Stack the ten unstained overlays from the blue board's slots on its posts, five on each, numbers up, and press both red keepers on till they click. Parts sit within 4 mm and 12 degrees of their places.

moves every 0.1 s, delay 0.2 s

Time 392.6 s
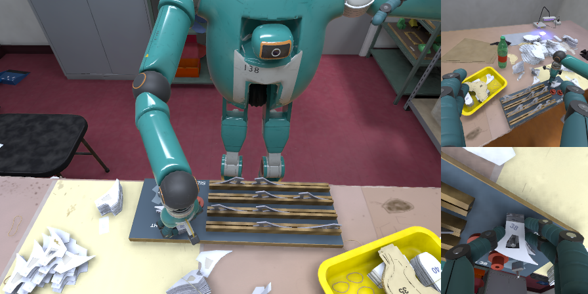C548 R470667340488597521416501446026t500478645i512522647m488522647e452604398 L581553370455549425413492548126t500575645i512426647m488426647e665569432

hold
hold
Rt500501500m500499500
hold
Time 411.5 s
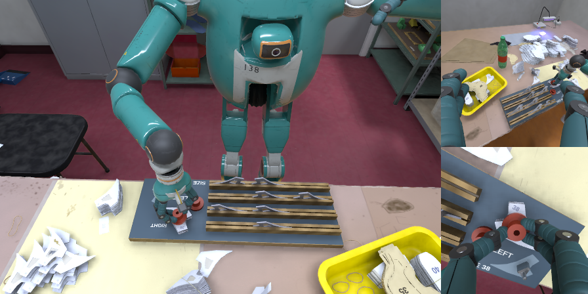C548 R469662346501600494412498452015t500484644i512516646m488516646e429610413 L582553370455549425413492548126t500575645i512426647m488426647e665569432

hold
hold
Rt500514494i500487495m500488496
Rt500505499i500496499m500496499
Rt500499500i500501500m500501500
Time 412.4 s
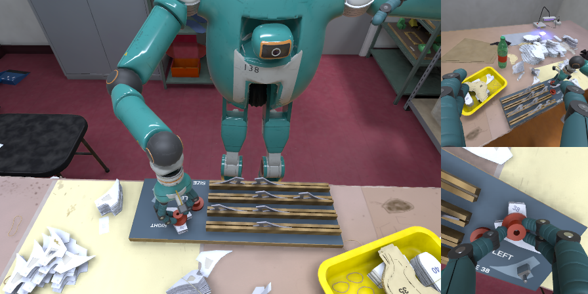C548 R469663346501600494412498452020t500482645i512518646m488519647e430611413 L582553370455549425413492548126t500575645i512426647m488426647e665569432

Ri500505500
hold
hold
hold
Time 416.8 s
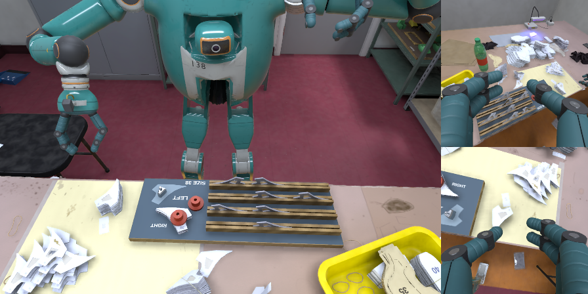C548 R405632376499585447403487481033t500474645i512525646m488525647e356604458 L540553376455549425412492548033t500526645i512476646m488476646e623569439

B496466501
B497468500
B497471500
B497474501
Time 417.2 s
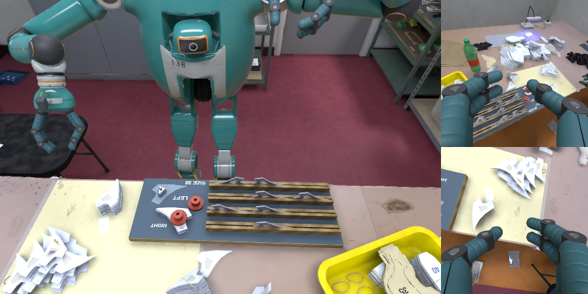C548 R390632379499585447403487481033t500474645i512525646m488525647e341604461 L525553379455549425412492547033t500526645i512476646m488476646e608569442

B498477501
B498481500
B498485500
R501500500 B499489500
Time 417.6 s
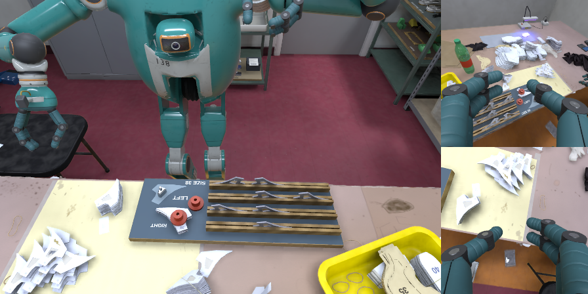C548 R379632380499585447403487481033t500474645i512525646m488525647e330604462 L513553381455549425412492547033t500526645i512476646m488476646e596569444

B500493500
hold
hold
hold
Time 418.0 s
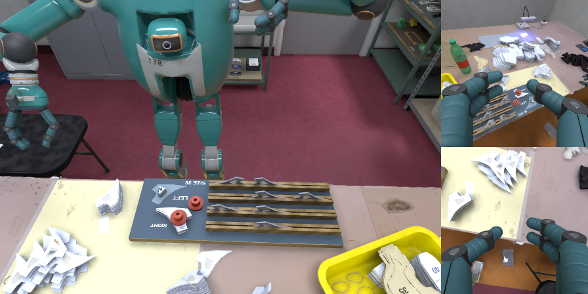C548 R373632381499585447403487481033t500474645i512525646m488525647e324604463 L508553381455549425412492547033t500526645i512476646m488476646e591569444

hold
hold
hold
hold
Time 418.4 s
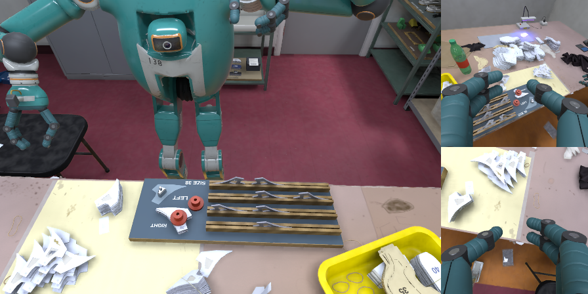C548 R374632381499585447403487481033t500474645i512525646m488525647e324604463 L508553381455549425412492547033t500526645i512476646m488476646e591569444

hold
hold
L498501501501500501500
L495503501503500504500
L492506502505501507500e500501501
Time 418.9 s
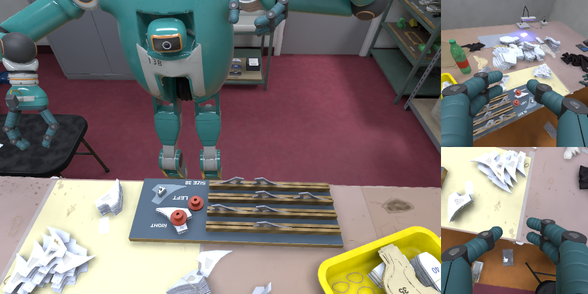C548 R374632381499585447403487481033t500474645i512525646m488525647e324604463 L508553381455549425412492547033t500526645i512476646m488476646e591569444

L489508504508501510500e501500503
L486509505511500512500e501500501
L483510507513500515500e500501501
L481512508516500518500e501504502
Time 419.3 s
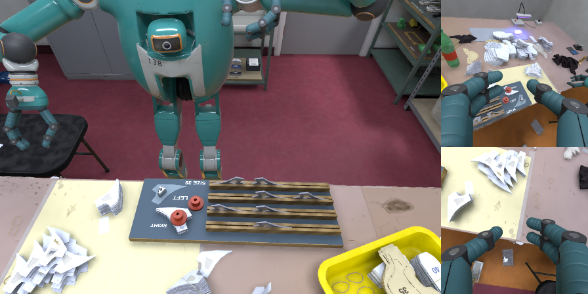C548 R374632381499585447403487481033t500474645i512525646m488525647e324604463 L504556383449550431414477547033t500526645i512476646m488476646e591570444

L479513510519500521500e501505503
L477513512523499523500e501504502
L476512513527498525500e501504502
L476510514530497527500e501505503
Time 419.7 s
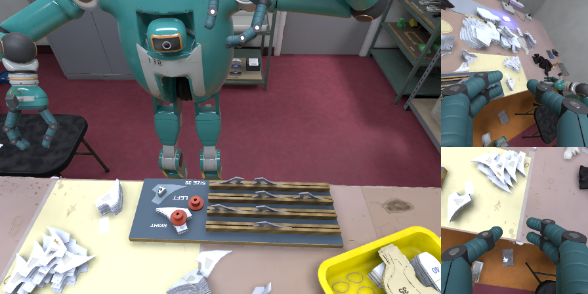C548 R374632381499585447403487481033t500474645i512525646m488525647e324604463 L494561388433550446428439533033t500526645i512476646m488476646e592571445

L477507514534495528500e501505503
L478506514538494529500e501505503
L480503512541493530500e501505504
L482501509545492531500e502506504
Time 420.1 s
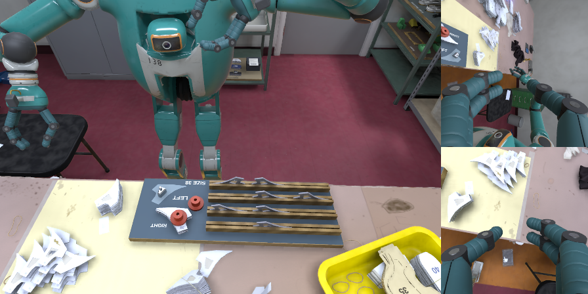C548 R374632381499585447403487481033t500474645i512525646m488525647e324604463 L483565394416542465460409489033t500526645i512475646m488475646e592573447

L485498505548491531500e502506504
L489497500550490531500e501507504
L493496495552490532500e501506505
L498499488554489532500e502506505
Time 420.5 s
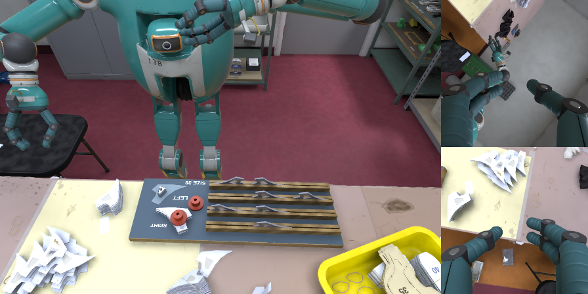C548 R374632381499585447403487481033t500474645i512525646m488525647e324604463 L477564397406524475499426433033t500526645i512475646m488475646e593574448

L503502481556488532500e502506505
L507505478556487532500e502506506
L511510474556487532500
L516518471555486533500
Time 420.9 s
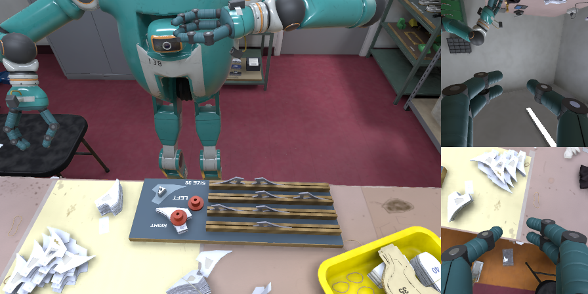C548 R374632381499585447403487481033t500474645i512525646m488525647e324604463 L477563391405500468532506405033t500526645i512475646m488475646e593577450

L520524469554484532500
L523532470552483532500e501503506
L526538472549482531500e501504506
L529544476547481531500e501504507
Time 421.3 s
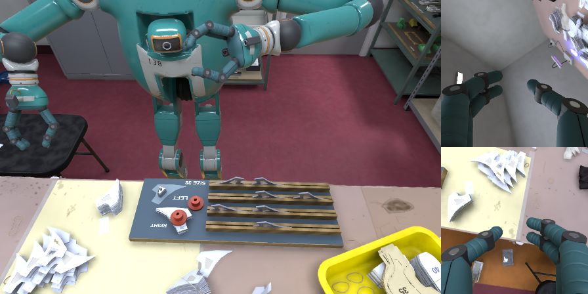C548 R374632381499585447403487481033t500474645i512525646m488525647e324604463 L484572377417493445525584452033t500526645i512475646m488475646e594579452

L531549480545480529500e502503507
L531551486541478527500e502502506
L530553492538478525500e502501505
L530551498534477523500e501501505
